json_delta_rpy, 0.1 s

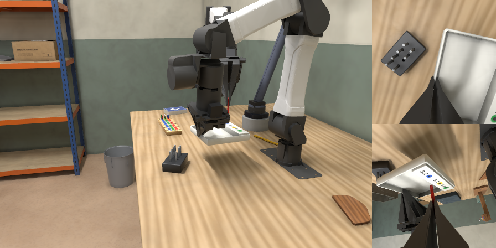R 197 188 155, 22 67 -71, -95 31 0, 3. L 303 252 94, 0 -16 -99, -100 -6 1, 2. Camera 523 940 342, -25 -92 -30, -96 26 -1

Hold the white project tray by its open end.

{"right": {"grip": 0.00}, "left": {"position": {"x": -3.9, "y": -13.7, "z": -1.0}, "rotation": {"roll": 0.0, "pitch": 0.0, "yaw": 2.0}, "grip": 0.00}}
